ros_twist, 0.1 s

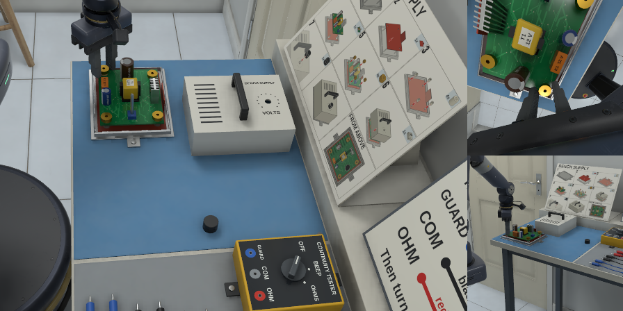R 385 85 38, 0 0 -100, -57 -82 0, 26. Base. Camera 654 -847 886, 1 67 -74, 98 12 13

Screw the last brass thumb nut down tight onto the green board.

twist: {linear: {x: -0.004, y: 0.002, z: -0.002}, angular: {x: 0.02, y: -0.03, z: 2.06}}
gripper: {position: 0.026}
cmd_vel: {linear: {x: 0.000, y: 0.000}, angular: {z: 0.00}}
